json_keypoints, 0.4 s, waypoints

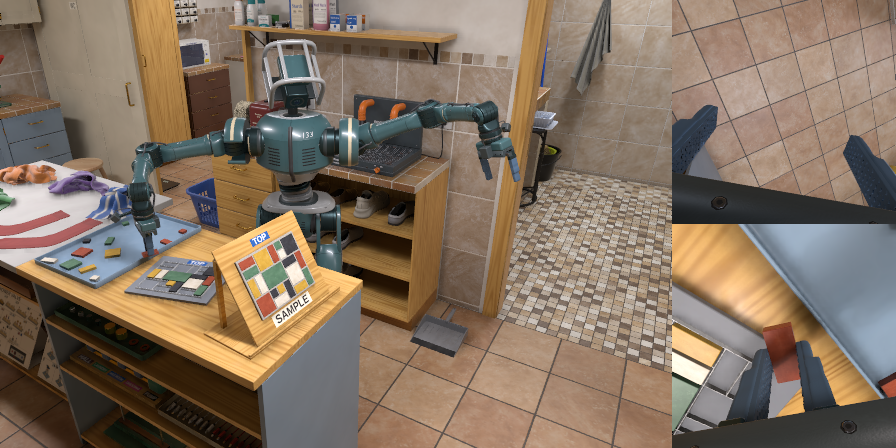R 443 -455 923, 0 -1 -100, -83 -56 0, 23. L 417 693 1183, 13 34 -93, 85 45 28, 110. Base. Camera 1945 214 1756, -90 -2 -44, -3 100 0
{"right": {"points": [443.5, -454.8, 1043.1, 461.0, -443.5, 923.0, 425.7, -467.3, 923.1]}, "left": {"points": [401.6, 652.2, 1295.1, 472.1, 722.6, 1201.8, 362.1, 663.9, 1165.0]}, "base": [0.0, 0.0, 0.000]}

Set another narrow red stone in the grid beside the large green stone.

{"right": {"points": [479.8, -344.2, 1041.9, 489.9, -327.6, 922.0, 470.0, -360.2, 921.9]}, "left": {"points": [401.6, 652.3, 1295.0, 472.1, 722.7, 1201.7, 362.1, 664.0, 1164.9]}, "base": [-0.1, 0.0, 0.000]}
